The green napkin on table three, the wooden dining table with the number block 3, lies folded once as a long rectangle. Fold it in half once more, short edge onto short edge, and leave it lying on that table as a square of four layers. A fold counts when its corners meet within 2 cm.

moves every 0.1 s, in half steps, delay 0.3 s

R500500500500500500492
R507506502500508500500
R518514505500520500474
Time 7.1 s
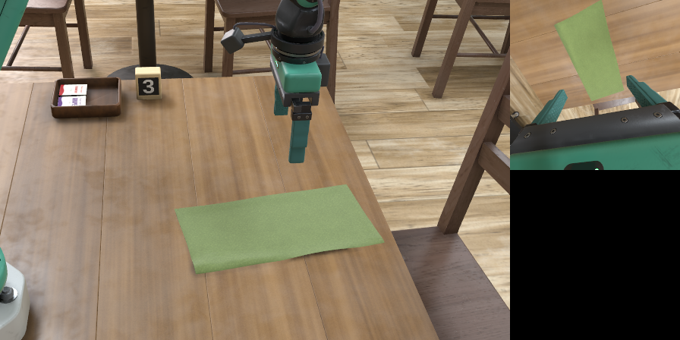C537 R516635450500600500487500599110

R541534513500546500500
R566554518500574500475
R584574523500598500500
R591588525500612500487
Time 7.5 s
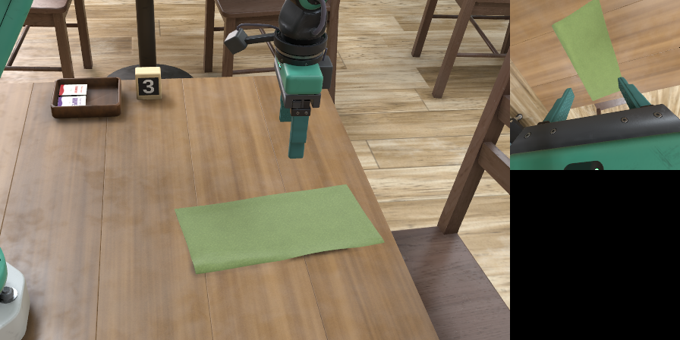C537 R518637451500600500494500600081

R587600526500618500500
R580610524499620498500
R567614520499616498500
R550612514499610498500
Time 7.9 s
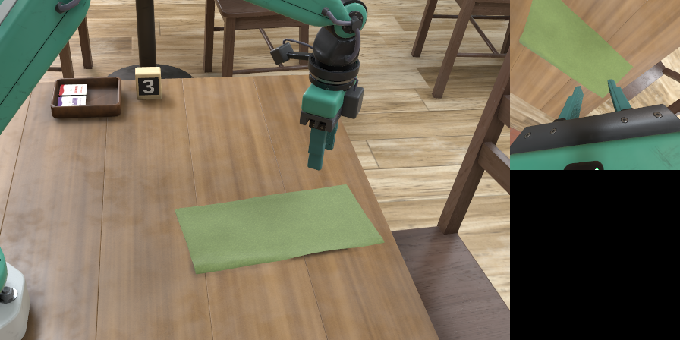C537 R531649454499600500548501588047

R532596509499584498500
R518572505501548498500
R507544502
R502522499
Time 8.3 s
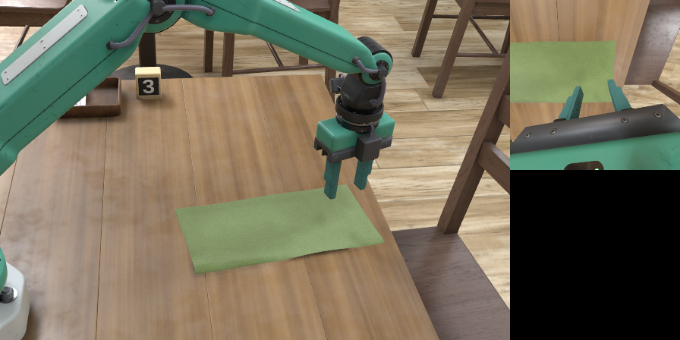C537 R542668458499600500592501539047

hold
R500502500500500500500
hold
hold
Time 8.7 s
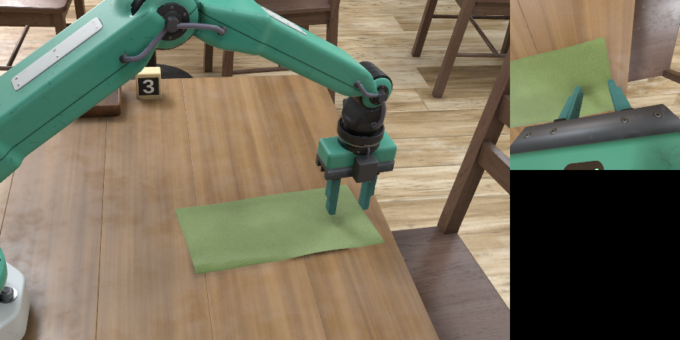C537 R544675458500600500597500526047

R500502500
R501510502
R501518502
R501522502
R500520500
R500516500
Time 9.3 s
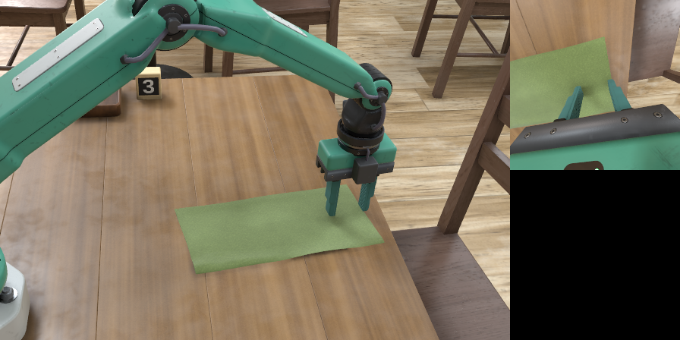C537 R544676458500600500597500526047

R500514500
R498512501
R498510501
hold
hold
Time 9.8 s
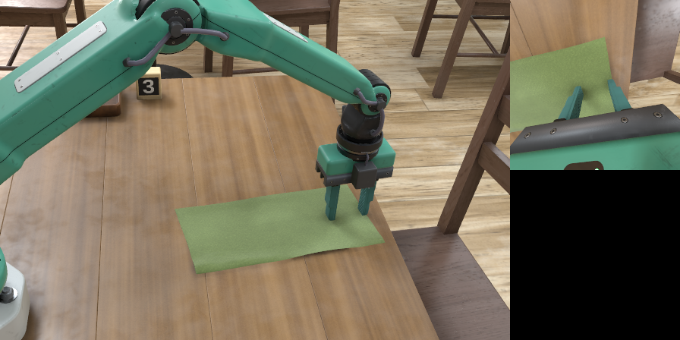C537 R544678458500600500597499526047

R498508499499500502493
R496508499
R495508497499500502493
R493508498
R493508498499498502496
R493508498499500502493
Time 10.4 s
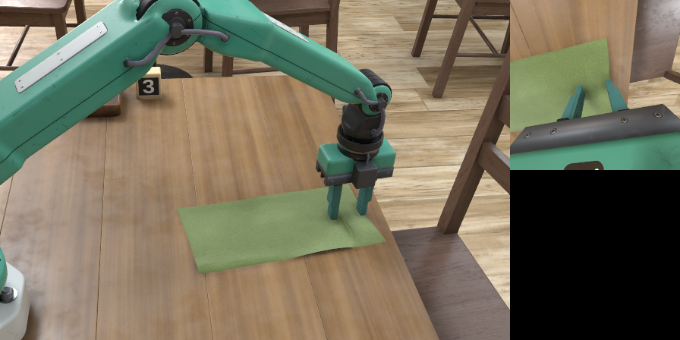C537 R544678458500600500597500526034

R493508496499500502493
R493508496501500502493
R493508496
R493508498501500502493
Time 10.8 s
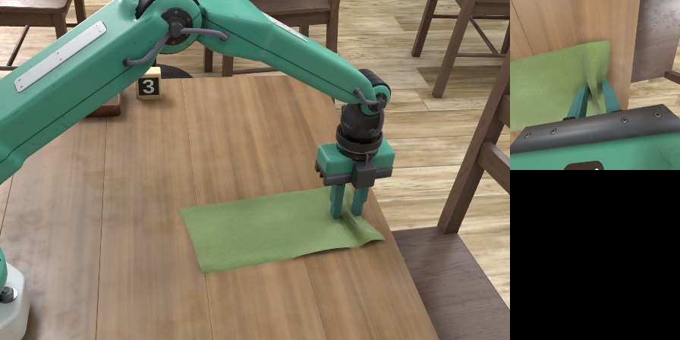C537 R544678458500600500596500526024

R491508498499500502500
R491508498499500502496
R491508497
hold
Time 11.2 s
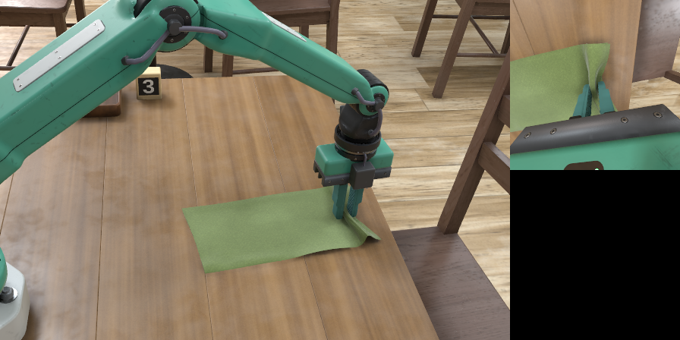C537 R543678458500600500596500526014

hold
hold
R495508497499500502496
hold
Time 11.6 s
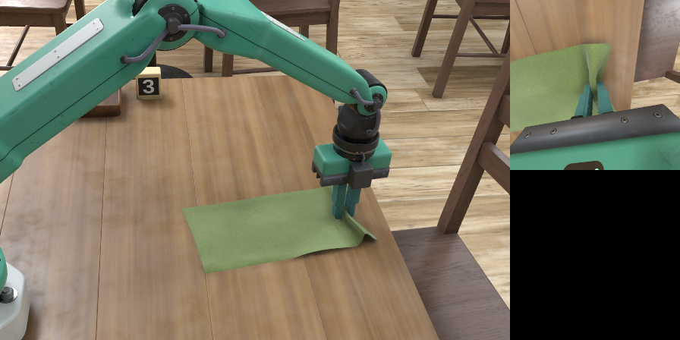C537 R542678458500600500596500527011

R495508497501500502497
hold
R496506499
R495494497
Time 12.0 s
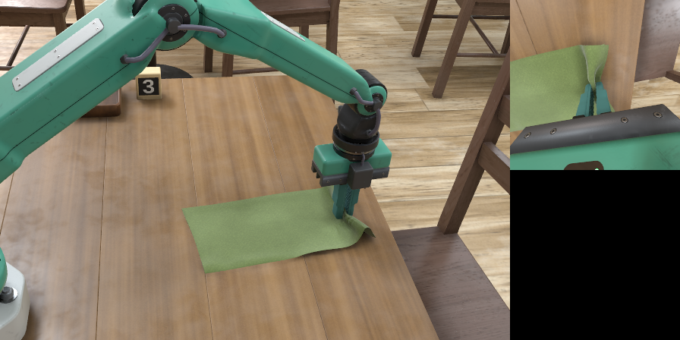C537 R542678458500600500596500527006

R491478497
R486454496500500500504
R477432494500500500500
R464422490
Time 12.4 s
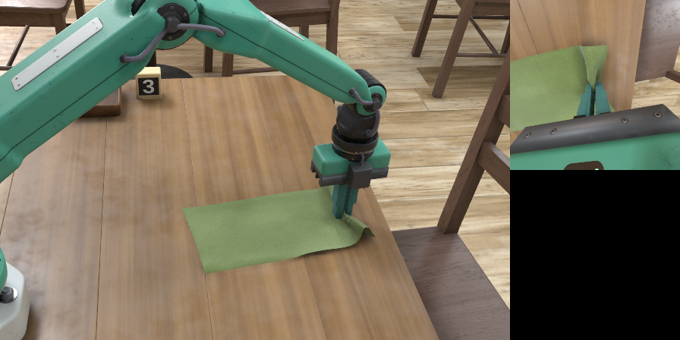C537 R542678458500600500596500527005

R450420486
R434426482
R425436479
R418454477
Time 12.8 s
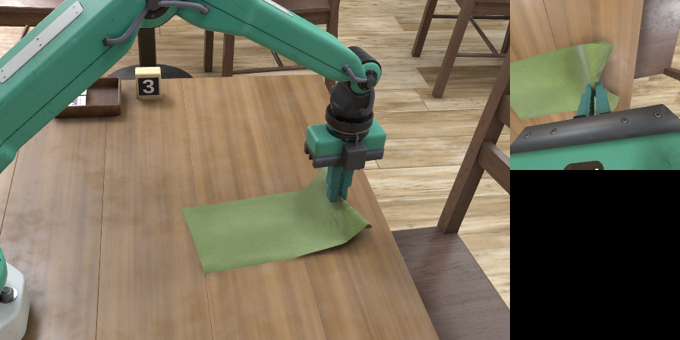C537 R537667456500600500596500527006

R422470478
R443486486
R470494492
hold
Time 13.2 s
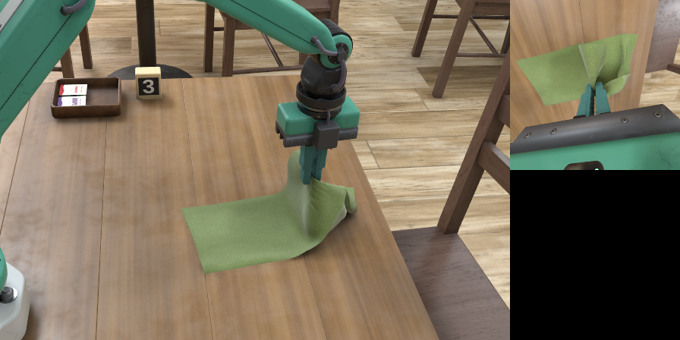C537 R525657453500600500596500527006

hold
hold
hold
R525502507
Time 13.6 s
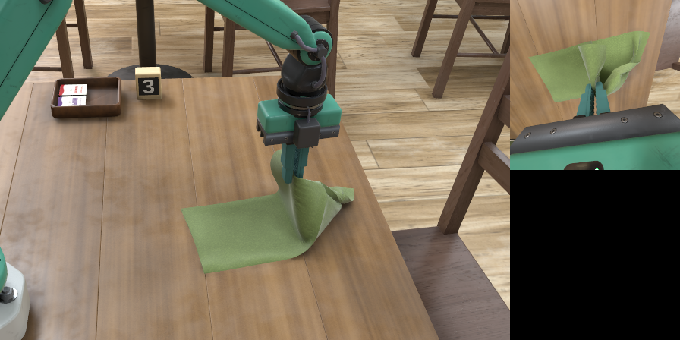C537 R519656451499600500596501527006

R550508514
R573522520
R582540523
R580558522501500498500
R573570520
R559572516
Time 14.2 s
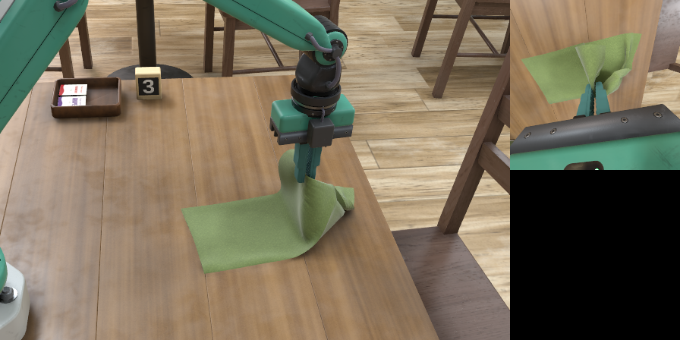C537 R526657453499600500596501527006

R545568511
R530556508
R516544506
R509530503
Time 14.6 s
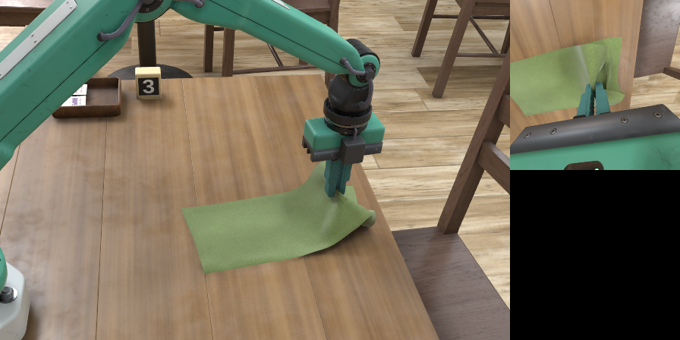C537 R538667457500600500596500527006

R504520501
hold
hold
hold
